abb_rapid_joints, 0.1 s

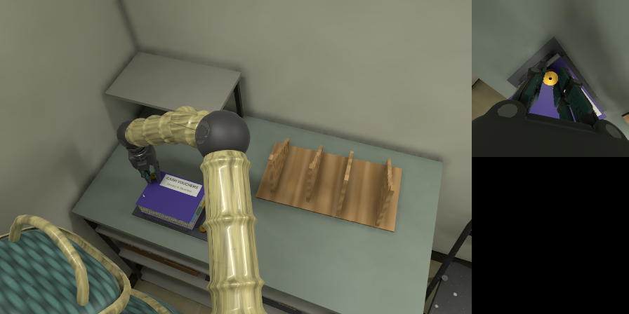R joints 112 -21 54 78 -55 -55 47, 621 389 109, 1 0 -100, 56 -83 1, 24. Torso joints 711. Base. Camera 91 -293 1213, 51 31 -80, 39 -92 -11
MoveAbsJ [111.8,-21.0,53.7,77.5,-55.4,-55.3,47.0], vmax, fine, tool0;
g_MoveTo 23.7;
Set_torso [710.7];
Set_base [0.0,0.0,0.0];

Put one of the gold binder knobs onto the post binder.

MoveAbsJ [111.7,-20.8,53.9,77.5,-55.4,-55.4,68.9], vmax, fine, tool0;
g_MoveTo 18.6;
Set_torso [709.8];
